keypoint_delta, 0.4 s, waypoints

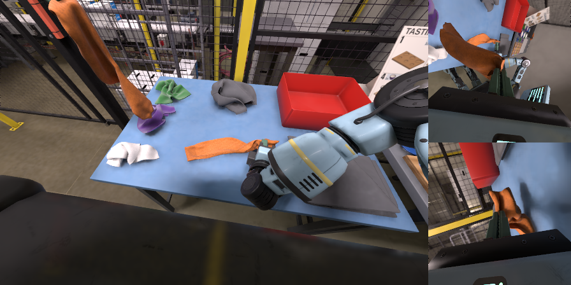R 182 427 299, 32 27 91, -8 96 -26, 2. L -309 61 390, 82 56 -12, 55 -83 -9, 3. Base. Head 8 54. Camera 500, 0 81 58, 100 0 0

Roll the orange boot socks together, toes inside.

R493502479506523492505513492 L500500500497504500502496500 B500500500 E499500
